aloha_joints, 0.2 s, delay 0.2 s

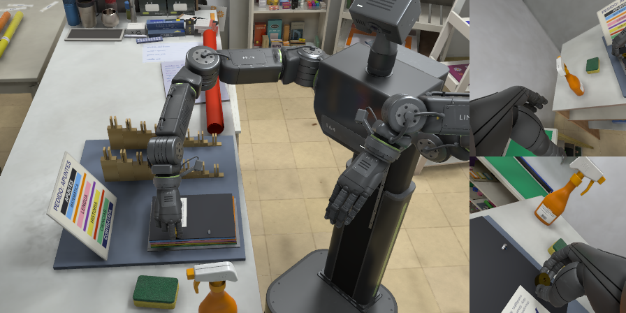R joints 98 34 -109 76 112 -44 -22, 622 -118 64, -1 -3 -100, 57 82 -3, 14, tips 13 27 104, 20 54 105, 5 53 105, -8 34 53, -17 33 48. L joints -10 130 38 121 105 -64 55, 443 222 306, 0 0 -100, -100 0 0, 81, tips 13 10 103, 18 -89 104, 3 -90 105, -11 -90 102, -24 -88 86. Torso joints 803. Base. Camera 1039 563 990, -50 -56 -66, -75 66 1
[-0.180, 2.262, 0.668, 2.111, 1.840, -1.114, 0.960, 1.00, 0.013, 0.010, 0.103, 0.018, -0.089, 0.104, 0.003, -0.090, 0.105, -0.011, -0.090, 0.102, -0.024, -0.088, 0.086, 1.713, 0.595, -1.904, 1.329, 1.955, -0.763, -0.378, 0.17, 0.013, 0.027, 0.104, 0.020, 0.054, 0.105, 0.005, 0.053, 0.105, -0.008, 0.034, 0.053, -0.017, 0.033, 0.048, 0.803, 0.000, 0.000, 0.000]

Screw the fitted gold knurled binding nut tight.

[-0.180, 2.262, 0.667, 2.112, 1.839, -1.114, 0.961, 1.00, 0.013, 0.010, 0.103, 0.018, -0.089, 0.104, 0.003, -0.090, 0.105, -0.011, -0.090, 0.102, -0.024, -0.088, 0.086, 1.908, 0.491, -2.160, 1.590, 1.208, -0.859, 1.301, 0.00, 0.015, 0.046, 0.097, 0.019, 0.043, 0.101, 0.005, 0.043, 0.100, -0.008, 0.034, 0.050, -0.017, 0.033, 0.045, 0.803, 0.000, 0.000, 0.000]
